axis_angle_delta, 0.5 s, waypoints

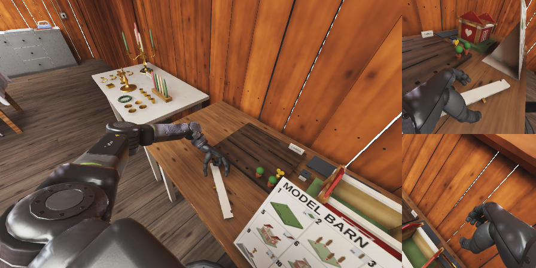R 409 -370 1291, 49 9 -86, 85 15 50, 40, tips 15 20 124, 21 74 125, 4 74 125, -12 75 122, -27 77 109. L 421 221 845, -58 -42 -70, -60 80 2, 74, tips 15 -2 124, 24 -92 125, 6 -92 125, -10 -40 66, -22 -39 60. Base. Head 35 42. Camera 66 47 1438, 60 43 -67, 57 -82 -1

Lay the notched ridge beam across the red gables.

right position: 0.0 0.0 0.0; gripper: 4.0; thumb: 0.0 0.0 0.0; index: 0.0 -0.1 0.0; middle: 0.0 0.0 0.0; ring: 0.0 0.0 0.0; little: 0.0 0.0 0.0
left position: -1.7 -1.1 1.2; rotation: 0.58 -0.80 0.15 14.8; gripper: 6.1; thumb: 0.0 -0.8 0.0; index: 0.0 0.9 0.0; middle: 0.0 0.9 0.0; ring: 0.0 0.0 -0.1; little: 0.1 0.0 -0.1
head: -0.2 0.1
